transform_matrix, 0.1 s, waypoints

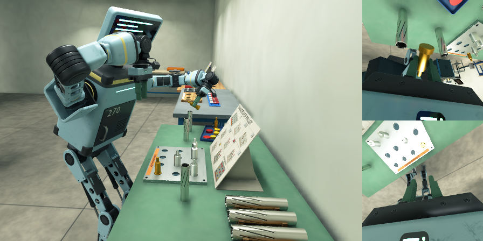R 347 -154 349, 0 0 -100, 1 -100 0, 32. L 383 397 202, -40 -48 -78, 53 -81 23, 23. Base. Camera 879 -975 542, -37 88 -29, 92 40 2
right matrix: 1.000 0.006 0.003 0.347 0.006 -1.000 -0.001 -0.154 0.003 0.001 -1.000 0.349; gripper: 0.032
left matrix: 0.747 0.534 -0.397 0.383 0.329 -0.814 -0.478 0.397 -0.578 0.227 -0.784 0.202; gripper: 0.023
base: 0.000 0.000 0.000

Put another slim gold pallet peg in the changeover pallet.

right matrix: 1.000 -0.002 0.000 0.348 -0.002 -1.000 0.001 -0.033 0.000 -0.001 -1.000 0.356
left matrix: 0.514 0.726 -0.457 0.372 0.283 -0.646 -0.709 0.293 -0.810 0.235 -0.538 0.218; gripper: 0.000
